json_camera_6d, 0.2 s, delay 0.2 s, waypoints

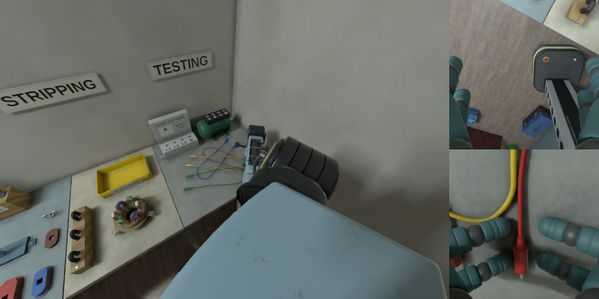R 137 71 825, 0 66 76, 36 -70 61, 21, tips 19 -19 109, 19 19 109, -19 19 109, -19 -19 109. L -522 322 212, 0 65 76, 55 -63 55, 112, tips 19 66 131, 19 -66 131, -19 -66 131, -19 66 131. Base. Head -57 49. Camera 663, 0 -65 -76
{"right": {"position": [0.137, 0.071, 0.825], "rotation": [-0.933, -0.272, 0.235, 0.360, -0.705, 0.612], "gripper": 0.021, "thumb": [0.019, -0.019, 0.109], "index": [0.019, 0.019, 0.109], "middle": [-0.019, 0.019, 0.109], "ring": [-0.019, -0.019, 0.109]}, "left": {"position": [-0.522, 0.322, 0.212], "rotation": [-0.837, -0.414, 0.358, 0.547, -0.634, 0.547], "gripper": 0.112, "thumb": [0.019, 0.066, 0.131], "index": [0.019, -0.066, 0.131], "middle": [-0.019, -0.066, 0.131], "ring": [-0.019, 0.066, 0.131]}, "base": [0.000, 0.000, 0.000], "head": [-0.992, 0.858]}

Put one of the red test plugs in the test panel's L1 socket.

{"right": {"position": [0.119, 0.069, 0.831], "rotation": [-0.933, -0.272, 0.235, 0.360, -0.706, 0.610], "gripper": 0.022, "thumb": [0.019, -0.019, 0.109], "index": [0.019, 0.019, 0.110], "middle": [-0.019, 0.019, 0.110], "ring": [-0.019, -0.019, 0.110]}, "left": {"position": [-0.522, 0.322, 0.212], "rotation": [-0.837, -0.414, 0.357, 0.547, -0.634, 0.547], "gripper": 0.112, "thumb": [0.019, 0.066, 0.131], "index": [0.019, -0.066, 0.131], "middle": [-0.019, -0.066, 0.131], "ring": [-0.019, 0.066, 0.131]}, "base": [0.000, 0.000, 0.000], "head": [-0.991, 0.858]}
